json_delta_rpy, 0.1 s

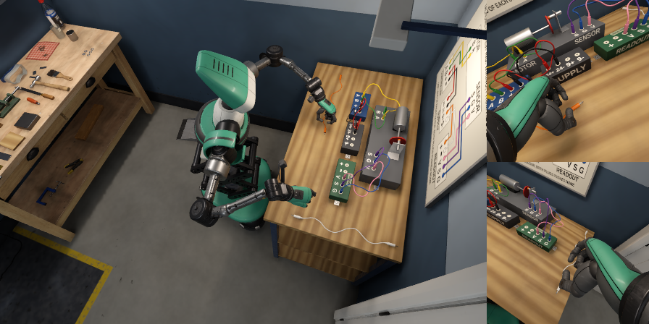R 419 -392 231, 0 35 -94, 100 -8 -3, 9, tips 18 30 107, 18 64 108, 6 44 74, -10 40 66, -22 39 60. L 537 100 59, -10 -30 -95, -96 28 1, 9, tips 17 -30 106, 18 -64 107, 6 -43 74, -10 -40 66, -21 -39 60. Base. Camera 367 -881 1347, -16 48 -86, 99 12 -11

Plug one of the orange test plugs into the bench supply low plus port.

{"left": {"position": {"x": -1.2, "y": 9.3, "z": -3.3}, "rotation": {"roll": -2.5, "pitch": 0.6, "yaw": 2.4}}}
